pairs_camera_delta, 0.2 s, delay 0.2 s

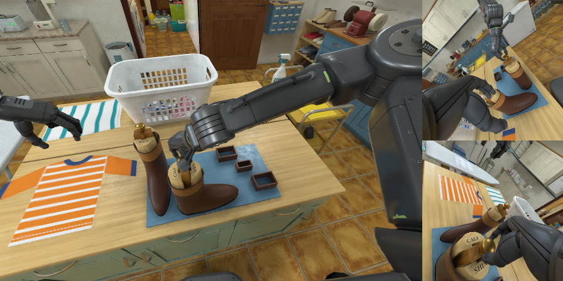R -81 54 481, 0 67 75, -78 -47 42, 15, tips 11 19 105, 15 57 106, 5 37 59, -8 35 53, -18 34 47. L -354 -2 399, 0 67 74, -89 34 -31, 52, tips 13 -7 105, 20 -72 105, 6 -72 105, -8 -34 55, -18 -33 50. Base. Head -6 48. Camera 716, 0 -67 -74

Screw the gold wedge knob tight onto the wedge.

R: position x=+0 y=+0 z=+0 rotation rx=+0.0 ry=+0.1 rz=+0.0 grip=+7 thumb thumb_x=+3 thumb_y=-4 thumb_z=-1 index index_x=-3 index_y=+6 index_z=+0 middle middle_x=+0 middle_y=+0 middle_z=+0 ring ring_x=+0 ring_y=+0 ring_z=+0 little little_x=+0 little_y=+0 little_z=-1 | L: position x=+0 y=+0 z=+0 grip=+1 thumb thumb_x=+0 thumb_y=+0 thumb_z=+0 index index_x=+0 index_y=+0 index_z=+0 middle middle_x=+0 middle_y=+0 middle_z=+0 ring ring_x=+0 ring_y=+0 ring_z=+0 little little_x=+0 little_y=+0 little_z=+0 | base forward=+0 left=+0 turn_left=+0.0 | head pan=+0.1 tilt=+0.0
